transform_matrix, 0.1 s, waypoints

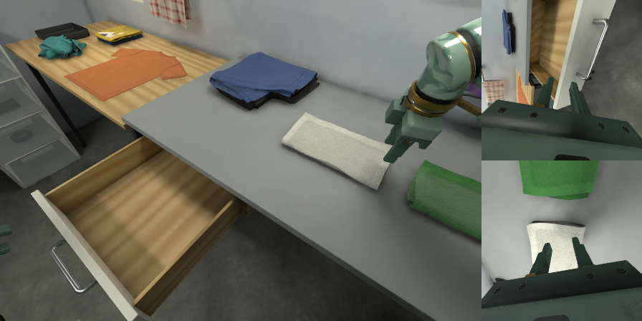R 649 -136 913, 17 0 -98, -98 1 -17, 40. L 202 500 850, 78 -23 -58, -55 17 -82, 32. Base. Head 22 46. Camera 198 30 1245, 64 26 -72, 38 -93 0
right matrix: -0.009 -0.985 0.174 0.649 -1.000 0.008 -0.005 -0.136 0.003 -0.174 -0.985 0.913; gripper: 0.040
left matrix: -0.289 -0.551 0.783 0.202 -0.957 0.172 -0.232 0.500 -0.007 -0.816 -0.578 0.850; gripper: 0.032
base: 0.000 0.000 0.000
head: 0.384 0.804

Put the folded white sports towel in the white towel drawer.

right matrix: -0.009 -0.986 0.169 0.649 -1.000 0.008 -0.005 -0.136 0.004 -0.169 -0.986 0.913
left matrix: -0.289 -0.554 0.781 0.202 -0.957 0.171 -0.233 0.500 -0.004 -0.815 -0.580 0.849
base: 0.000 0.000 -0.001
